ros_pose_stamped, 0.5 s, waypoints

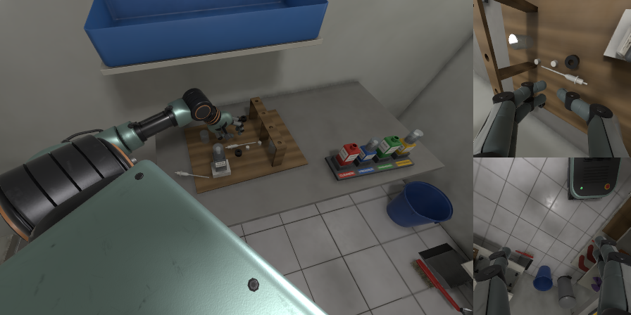R 375 -403 184, 0 0 -100, 0 100 0, 126, tips 0 -75 146, 12 74 147, -12 74 147. L 500 387 111, 51 -14 -85, -74 42 -52, 15, tips 0 16 144, 12 -17 146, -12 -17 146. Base. Head 40 55. Camera 107 47 691, 44 37 -82, 64 -77 0
right_pose: {position: {x: 0.3746, y: -0.4033, z: 0.1844}, orientation: {x: 0.000, y: -1.000, z: -0.001, w: 0.001}}
right_gripper: {position: 0.1261}
right_thumb: {thumb_x: 0.0000, thumb_y: -0.0749, thumb_z: 0.1456}
right_index: {index_x: 0.0115, index_y: 0.0737, index_z: 0.1467}
right_middle: {middle_x: -0.0115, middle_y: 0.0737, middle_z: 0.1467}
left_pose: {position: {x: 0.5001, y: 0.3871, z: 0.1108}, orientation: {x: -0.498, y: 0.822, z: -0.201, w: 0.188}}
left_gripper: {position: 0.0155}
left_thumb: {thumb_x: 0.0000, thumb_y: 0.0160, thumb_z: 0.1441}
left_index: {index_x: 0.0115, index_y: -0.0167, index_z: 0.1458}
left_middle: {middle_x: -0.0115, middle_y: -0.0165, middle_z: 0.1457}
base: {forward: 0.0000, left: 0.0000, turn_left: 0.000}
head: {pan: 0.696, tilt: 0.961}

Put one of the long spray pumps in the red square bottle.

right_pose: {position: {x: 0.3748, y: -0.4036, z: 0.1840}, orientation: {x: 0.000, y: -1.000, z: 0.000, w: 0.001}}
right_index: {index_x: 0.0115, index_y: 0.0736, index_z: 0.1468}
right_middle: {middle_x: -0.0115, middle_y: 0.0736, middle_z: 0.1468}
left_pose: {position: {x: 0.4823, y: 0.4158, z: 0.0918}, orientation: {x: -0.662, y: 0.641, z: -0.378, w: 0.087}}
left_gripper: {position: 0.0167}
left_thumb: {thumb_x: 0.0000, thumb_y: 0.0176, thumb_z: 0.1450}
left_index: {index_x: 0.0115, index_y: -0.0163, index_z: 0.1467}
left_middle: {middle_x: -0.0115, middle_y: -0.0163, middle_z: 0.1466}
base: {forward: 0.0002, left: -0.0003, turn_left: 0.000}
head: {pan: 0.694, tilt: 0.961}
